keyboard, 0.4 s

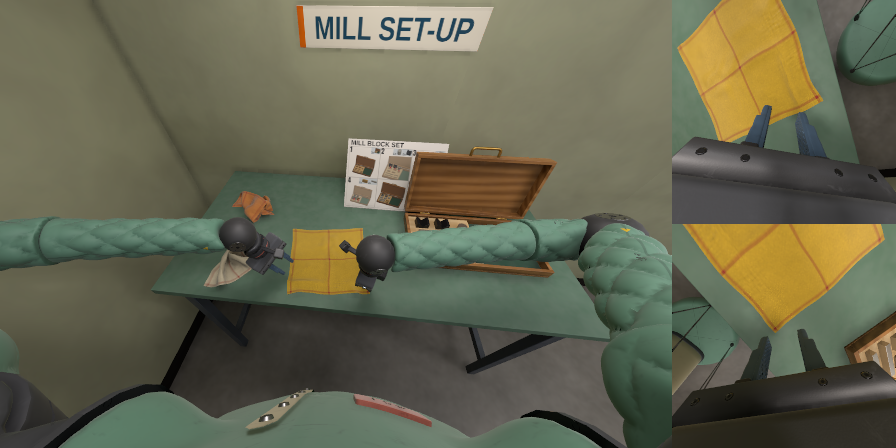R 98 622 348, 4 96 27, 40 -26 88, 38. L -164 627 393, 40 91 13, -56 36 -75, 35. Base. Head 3 47. Camera 1587, 0 74 68, 100 0 0

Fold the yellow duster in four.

R> a12 r11 w3 k6 e12 z4 L> d2 r18 w11 k1 e8 j9 z4
